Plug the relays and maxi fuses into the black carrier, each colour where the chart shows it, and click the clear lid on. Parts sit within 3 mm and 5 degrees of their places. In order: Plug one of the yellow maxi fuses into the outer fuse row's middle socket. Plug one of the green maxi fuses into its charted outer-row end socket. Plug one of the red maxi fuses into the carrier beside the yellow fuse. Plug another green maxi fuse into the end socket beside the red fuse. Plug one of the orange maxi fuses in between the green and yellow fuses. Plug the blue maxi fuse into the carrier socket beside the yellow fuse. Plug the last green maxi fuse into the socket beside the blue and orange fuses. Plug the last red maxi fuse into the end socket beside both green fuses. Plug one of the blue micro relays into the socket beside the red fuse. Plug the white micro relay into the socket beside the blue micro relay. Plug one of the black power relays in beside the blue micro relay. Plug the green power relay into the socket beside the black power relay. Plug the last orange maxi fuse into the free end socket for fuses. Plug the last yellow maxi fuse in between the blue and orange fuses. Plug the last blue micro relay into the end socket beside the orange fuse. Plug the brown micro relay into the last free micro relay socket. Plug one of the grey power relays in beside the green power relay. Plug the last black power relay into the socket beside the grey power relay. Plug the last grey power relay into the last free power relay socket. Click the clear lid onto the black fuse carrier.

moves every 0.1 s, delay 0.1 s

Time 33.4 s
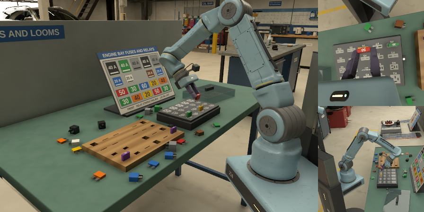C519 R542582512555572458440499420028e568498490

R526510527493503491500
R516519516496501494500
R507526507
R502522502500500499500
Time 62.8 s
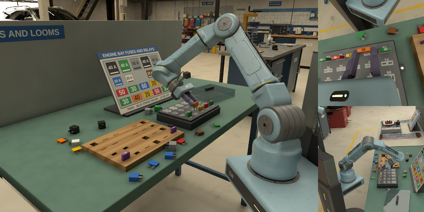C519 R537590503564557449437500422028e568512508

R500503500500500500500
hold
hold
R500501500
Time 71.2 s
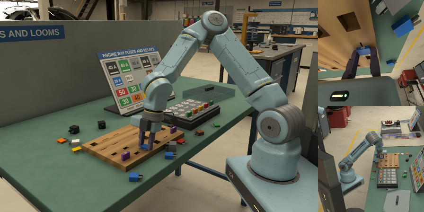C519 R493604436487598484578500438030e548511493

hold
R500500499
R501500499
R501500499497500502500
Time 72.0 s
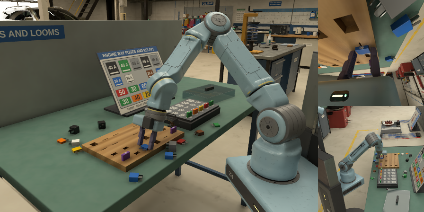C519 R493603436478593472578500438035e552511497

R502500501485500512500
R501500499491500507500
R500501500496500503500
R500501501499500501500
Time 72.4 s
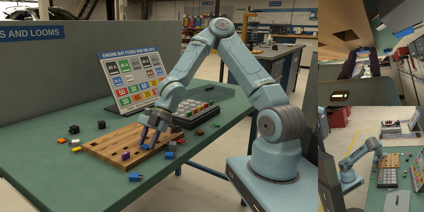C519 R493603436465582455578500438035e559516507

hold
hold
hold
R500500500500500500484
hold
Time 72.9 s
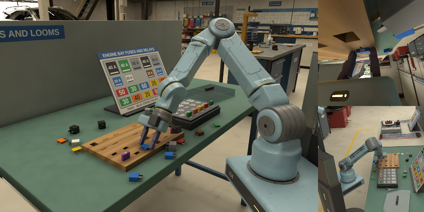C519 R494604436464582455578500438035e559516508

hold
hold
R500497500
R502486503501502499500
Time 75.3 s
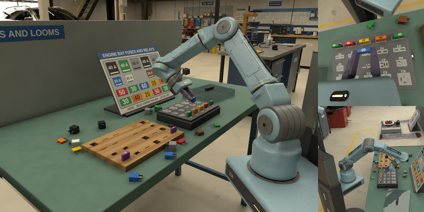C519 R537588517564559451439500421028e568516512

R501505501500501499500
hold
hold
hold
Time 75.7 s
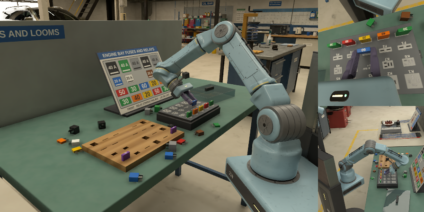C519 R537592517564557449437500422028e568519514

R500501500500499500500
R500503500
R500504500
R500505500
R500506500
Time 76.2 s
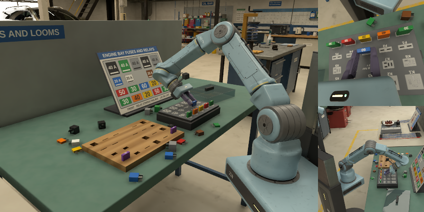C519 R537593518564557449438500422028e567519515

R500506500
R500506501
R500507501
R500508500
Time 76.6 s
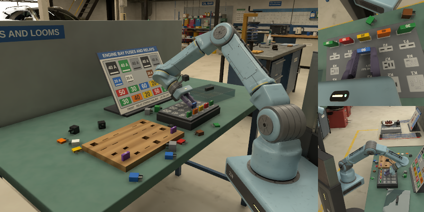C519 R537595517564557449438500422028e567521515

R500509500
R500509501
R500504501
R500501501
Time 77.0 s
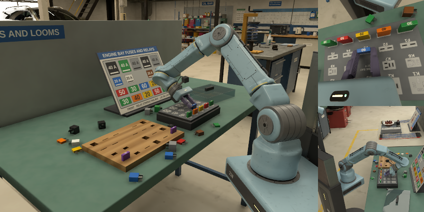C519 R537596517565557449438501422028e566522516

R500499501
hold
hold
R500499500500500500510
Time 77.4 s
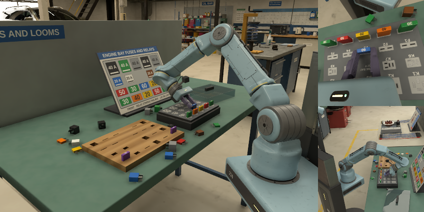C519 R538596517564557449438500422028e567521516

R500499500500500500508
hold
hold
hold
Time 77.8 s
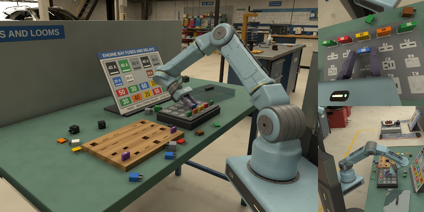C519 R537596517564557449438500422036e567521516

R499500500
R498497499500499500500
R498487500501498501500e502493495
R499477498502495502500e505485489
R506478492504489506500
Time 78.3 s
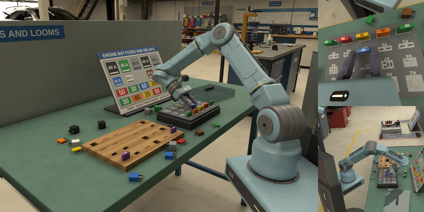C519 R537594517564558450439500421036e567520515

R514485483506483510500
R523497476507478513500
R528507471507474516500
R530510469506473518500e537465467
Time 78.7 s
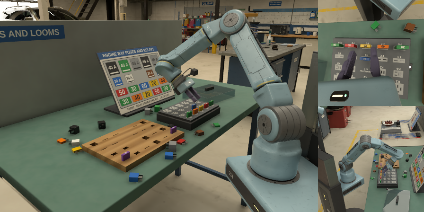C519 R543588511565570471459500409036e575507505

R531511468505473519500e539467463
R528513471502475517500
R523516476500479514500
R516519485500486510500
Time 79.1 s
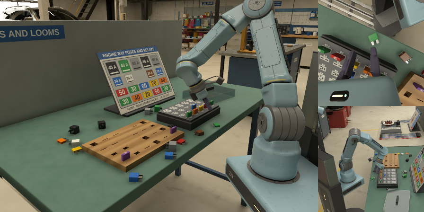C519 R556593498550587499498500400036e590493490

R509518492500493506500
R503511497
hold
R500500501500500500500
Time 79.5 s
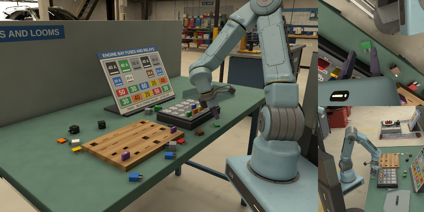C519 R561600493540591505512500401036e594491487

hold
R500502500
R502508500
R504515500
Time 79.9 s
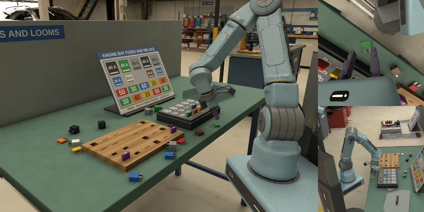C519 R561600493540591505512500401036e594491488

R506519500e496512519
R505519500e496512519
R503513501e497508512
R502506500e498504506
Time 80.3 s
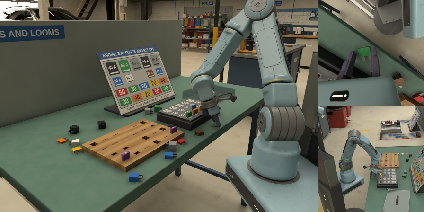C519 R563608493540591505512500401036e592496495

R501502500e499501502
Re499500500
hold
hold
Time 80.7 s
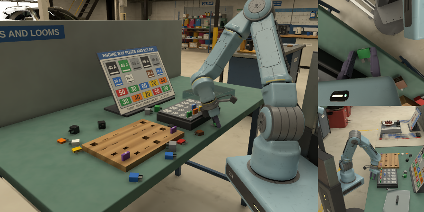C519 R563609493540591505512500401036e591497496

R500500500500500500483
hold
hold
hold
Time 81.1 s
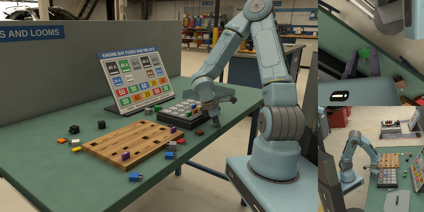C519 R563609493540591505512500401029e591497496

R499496500
R497483498500502500500
R491472494500506500500
R479470486500513500500e500489480
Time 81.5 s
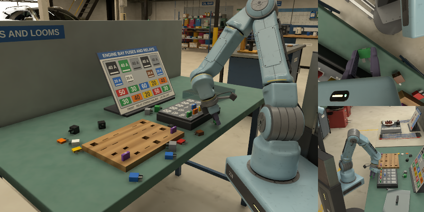C519 R562604493540591504510500400028e592494493

R466475479500520500500e490497492
R457485473499526500500e479505505
R452494469499529500500e472510513
R450498469499531500500e469513514
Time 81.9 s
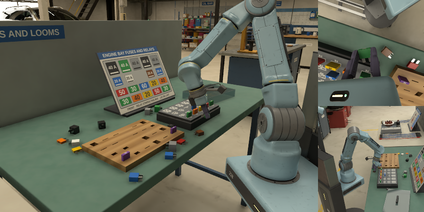C519 R547595483540591491478500403028e588492488

R450498469499531500500e470512511
R449498469499532501500e470511507
R449498470500532501500e471510503
R450498471500531500500e472509500
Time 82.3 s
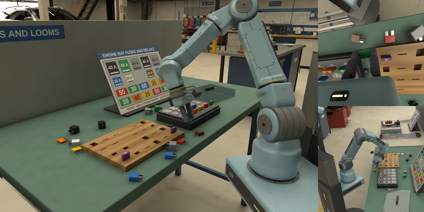C519 R525594469531591474436500423028e575497492

R451501471499530500500e472509498
R457510475499527501500e472510499
R467520481500521501500e474512501
R479526488500514501500e477514504
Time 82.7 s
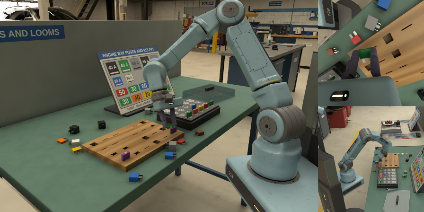C519 R506596458519591464411500455028e563501491

R490526494500507500500e483513506
R497516499
hold
hold
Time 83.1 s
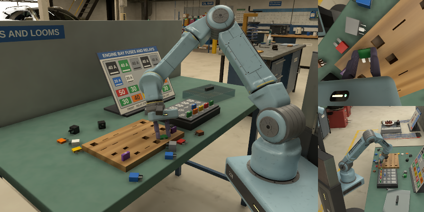C519 R502604455515591462407500463028e555506493

R500501500500500500510
R500501500500500500507
hold
hold
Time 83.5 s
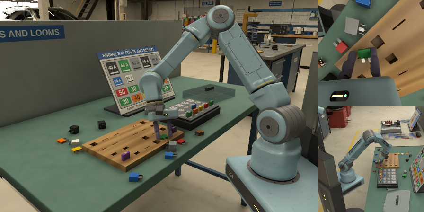C519 R502604455515591462407500464036e555506493

hold
R499500499
R498500499501500501500
R498499499506500503500
R499499500513500505500
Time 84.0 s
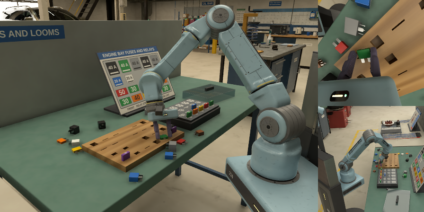C519 R502604455514592464407500464036e555506492

R500499501522500508500
R500499502529500511500e503471443
R500498501530500511500e502477447
R499498501527500510500e500485457
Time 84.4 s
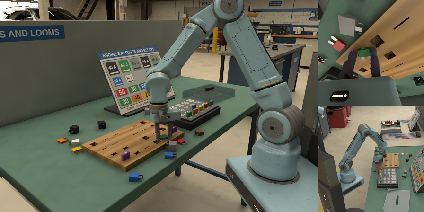C519 R502604456501600497407500463035e556496475

R499499501526500510500e497490462
R500499500526500510500
R500499500525500510500
R499499501521501509500
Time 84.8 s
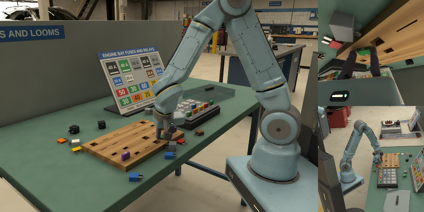C519 R502604456487593535407501463035e555491457

R499500501517501507500
R499500500511500504500
hold
hold
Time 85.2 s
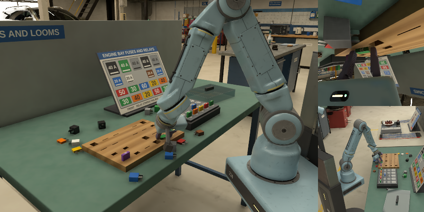C519 R501603456479582553407500463035e551492448

hold
R500501500500500500484
hold
hold
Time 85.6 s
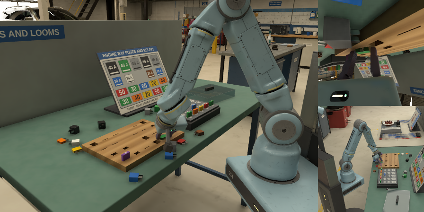C519 R501604456479582553407500463032e550492448

hold
R500499500
R501490502499500499500
R502478504497499499500
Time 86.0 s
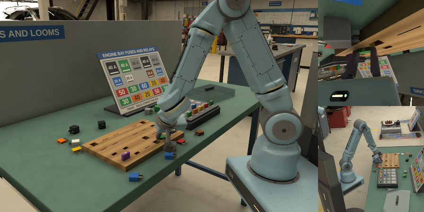C519 R501603456479582553407500463028e550492448

R505475509492497497500
R509480515488496494500
R510488520485495493500
R510494520485494493500
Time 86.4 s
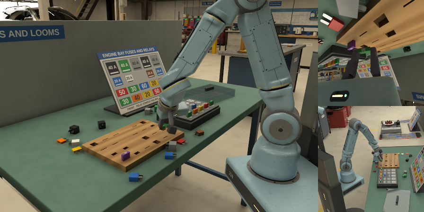C519 R504594461483590541409501459028e563486450

R510496520485494493500
R511496520485494492500
R512497520485494492500
R511497521484494491500
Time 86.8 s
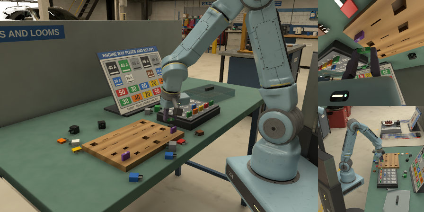C519 R508592470491598518413501451028e571485457

R513497523482493489500
R515496526481492487500
R516495528480491486500e500515544
R517495530478491485500
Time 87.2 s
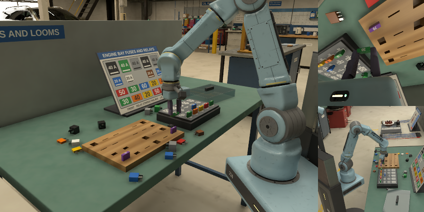C519 R514590480507599491418501443028e573487470

R518495532478491483500
R518495531479491482500
R518495530481491482500
R518496531482491482500
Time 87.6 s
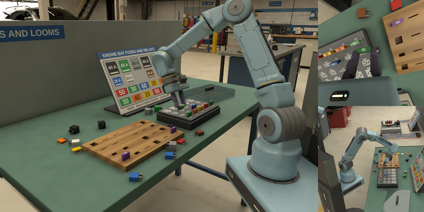C519 R521587494533587463426499432028e571497490

R517497529483491481500e479529528
R515501526485492482500e477527521
R512507521488493485500
R508515514492495490500
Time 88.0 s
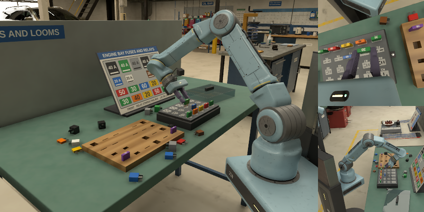C519 R528586506558564450434500424028e563509502

R504518506497497495500
R502511502
R501503501500499500500
R500500500
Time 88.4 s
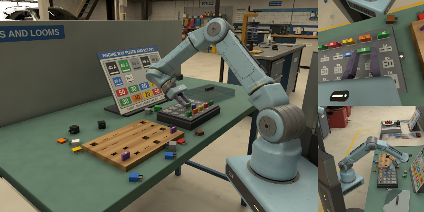C519 R530592509564558449437500422028e559516507

hold
hold
R500501499
R500503499501500499500
R500505499
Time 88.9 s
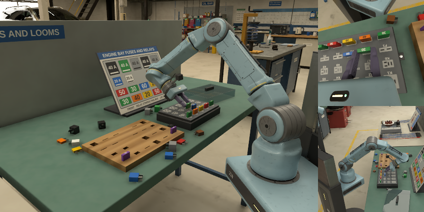C519 R530592508564557449438500422028e559516507

R500505500
R500505500
R500506500
R500507500
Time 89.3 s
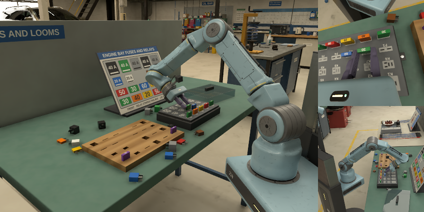C519 R530594508564557449437501422028e558517507

R500508500
R500508500
R500509500
hold
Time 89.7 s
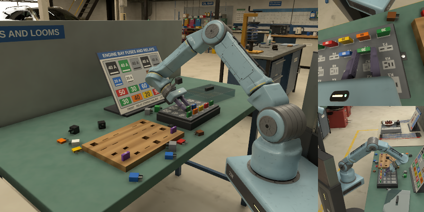C519 R530596508565557449437502422028e557518508

R500503500
R500500500
R500499500
hold
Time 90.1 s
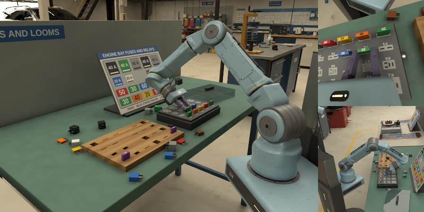C519 R530596508565557449437501422028e557518508

hold
R500499500499500500510
R499499500499500500508
hold
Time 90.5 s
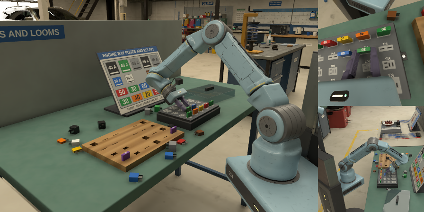C519 R530596508564557449437500422030e557518508

R500500500
hold
R499500499
R497495500
R494486503
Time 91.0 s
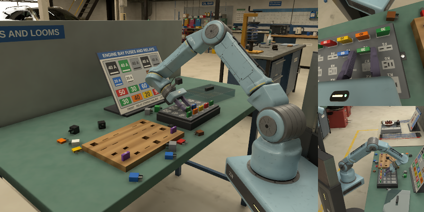C519 R529596508564557449437500422036e557518508

R493481503501496501500
R495485498502489503500
R497492490503480505500e499486485
R500499482504469508500e500481479
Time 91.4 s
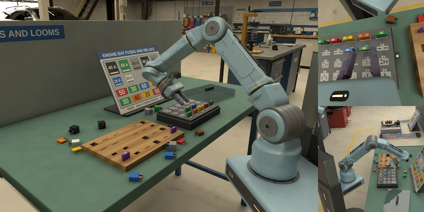C519 R527589508568560457447500416036e556515504

R501503476504460511500e503476473
R501504474503457513500e507473471
R501505475501457514500e512474472
R501505475499456514500e517475473
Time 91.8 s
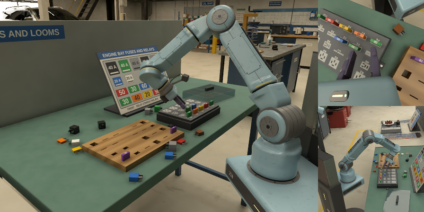C519 R528590498568573502503500400036e557505494

R501504476496456513500e521476475
R500504477494456512500e523478478
R499505477492456511500e526480480
R499505477490456510500e529483482
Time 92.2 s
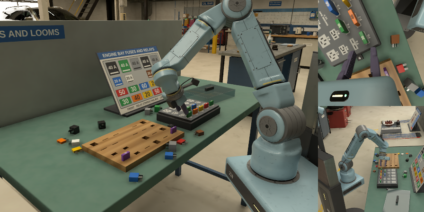C519 R528593487540585533565500424036e566495483

R499505478488457508500e530486486
R498505479487457506500e528490493
R497505479486456504500e525495502
R496505480486457502500e522501514
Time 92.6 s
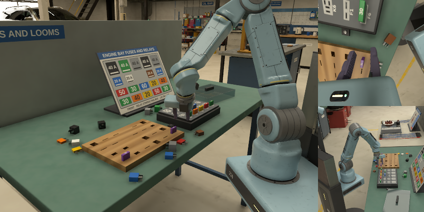C519 R528595477507594532598499481036e578489478

R495505480486457499500e516510527
R494505479486457497500e509518538
R494505480487458495500e501523542
R494504482489462493500e492525539
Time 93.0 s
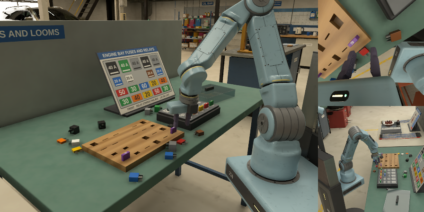C519 R526597468495599512589499545036e584492487

R495506485491469494500
R497509490495481496500
R499508496498492498500
R499504498499498499500
